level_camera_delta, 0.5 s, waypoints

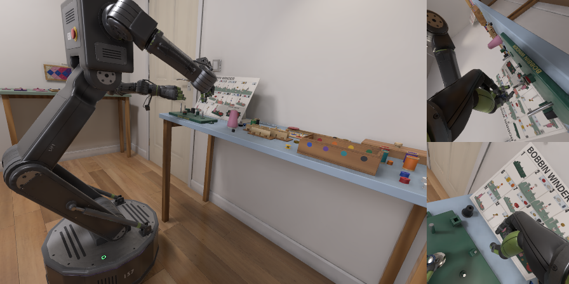R -48 99 1212, 0 100 0, 33 0 94, 12, tips 15 28 124, 15 67 125, 6 44 74, -10 40 66, -21 39 59. L -169 91 1154, 64 11 76, -77 -1 64, 0, tips 16 -36 124, 16 -57 125, 7 -45 65, -10 -42 57, -22 -41 52. Base. Camera 1005, 3 28 96, 100 -9 0

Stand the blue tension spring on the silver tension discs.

R500500500500500500499t500500500i500500500m500500500r500500500l500500500 L510505504500500500501t501494498i501506498m500500500r500501501l500500500 B500500500
